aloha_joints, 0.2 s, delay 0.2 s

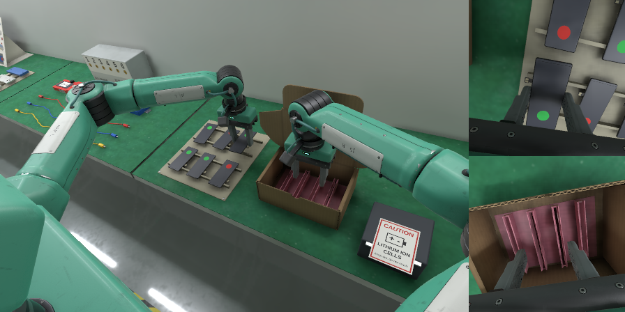R joints 96 19 -97 88 -84 85 -117, 609 -26 872, -1 -1 -100, -11 99 -1, 60. L joints 93 41 -95 88 -87 85 -125, 658 230 856, 0 -3 -100, -14 99 -3, 46. Torso joints 515. Base. Camera 159 -241 1449, 50 52 -69, 60 -78 -16
[1.615, 0.707, -1.656, 1.538, -1.521, 1.487, -2.174, 0.42, 1.681, 0.330, -1.700, 1.542, -1.467, 1.490, -2.050, 0.54, 0.515, 0.000, 0.000, 0.000]

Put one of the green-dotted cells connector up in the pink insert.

[1.647, 0.870, -1.538, 1.800, -1.384, 1.440, -2.079, 0.39, 1.812, 0.409, -1.638, 1.599, -1.352, 1.603, -2.066, 0.43, 0.515, 0.000, 0.000, 0.000]
